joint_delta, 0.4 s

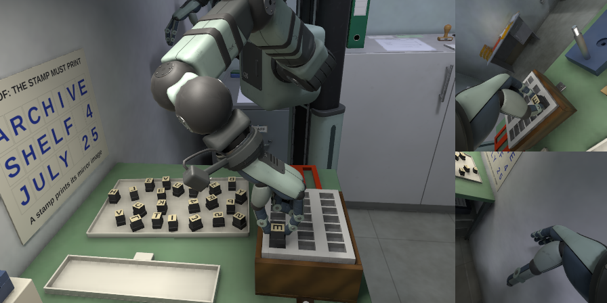R joints 170 41 89 142 80 -41 14, 282 -139 251, 0 0 -100, 100 0 0, 81, tips 13 -10 103, 18 89 104, 3 90 105, -11 90 102. L joints 132 23 -27 68 66 -62 57, 361 586 107, 1 -1 -100, 88 -47 2, 7, tips 13 -26 104, 13 -52 105, 5 -38 52, -9 -36 47. Torso joints 606. Base. Camera 547 906 425, -30 -83 -47, -93 37 -5

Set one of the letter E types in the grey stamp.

L498510516508499517515493t501489497i501510497m500500500r500500500 B500500500
